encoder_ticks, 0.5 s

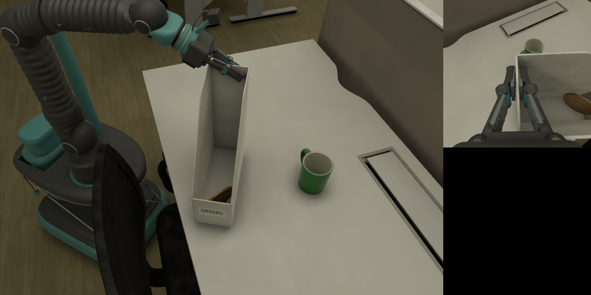R joints -9 -8 90 10 40 168, 605 116 1000, 81 25 -53, 29 -96 -1, 3. Torso joints 152. Camera 878 -487 1508, -30 57 -76, 89 46 0
1944,1963,3067,2166,2509,3963,3,152

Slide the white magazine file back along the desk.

1982,1997,3026,2243,2534,3864,0,152
